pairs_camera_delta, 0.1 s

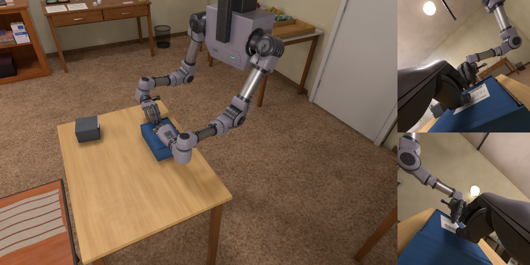R -211 -59 1386, 33 94 -11, 26 -21 -94, 14, tips 16 32 124, 22 62 126, 5 62 125, -12 62 122, -31 63 109. L -173 1 1333, -41 6 91, 36 93 10, 9, tips 16 -37 123, 22 -61 125, 5 -62 125, -12 -62 122, -31 -63 109. Base. Camera 1702, 2 -77 -64

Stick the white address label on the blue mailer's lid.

R: position x=+0 y=-1 z=+1 rotation rx=+0.1 ry=+1.7 rz=+0.7 grip=-1 thumb thumb_x=-1 thumb_y=+0 thumb_z=+0 index index_x=+0 index_y=+0 index_z=+0 middle middle_x=+0 middle_y=-1 middle_z=+0 ring ring_x=+0 ring_y=+0 ring_z=+0 little little_x=+0 little_y=+0 little_z=+0 | L: position x=+4 y=+8 z=+4 rotation rx=-0.3 ry=+0.2 rz=-0.4 grip=+38 thumb thumb_x=-6 thumb_y=+38 thumb_z=+2 index index_x=+0 index_y=+0 index_z=+0 middle middle_x=+0 middle_y=+0 middle_z=+0 ring ring_x=+0 ring_y=+0 ring_z=+0 little little_x=+0 little_y=+0 little_z=+0
